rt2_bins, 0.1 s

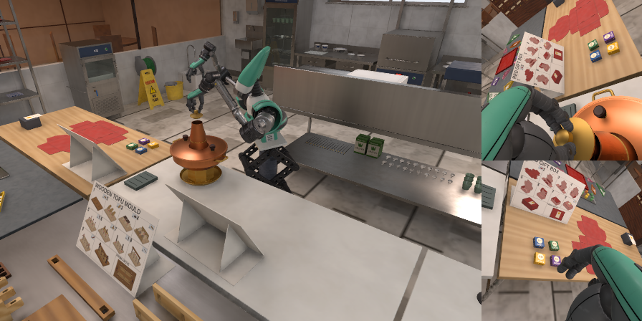R 416 -203 444, 1 0 -100, 98 18 1, 73, tips 15 3 124, 24 91 126, 7 90 126, -10 40 66, -21 39 59. L 455 260 402, 2 -1 -100, -87 49 -3, 13, tips 15 -31 124, 24 -58 125, 6 -61 125, -10 -43 56, -22 -42 51. Base. Camera 534 1880 981, -17 -86 -48, -98 20 0

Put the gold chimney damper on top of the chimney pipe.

0 128 128 128 128 128 128 60 128 128 128 128 128 128 128 128 128 128 128 128 128 128 128 128 129 126 128 128 128 255 128 128 128 128 128 128 128 128 128 128 128 128 128 128 128 128 128 128
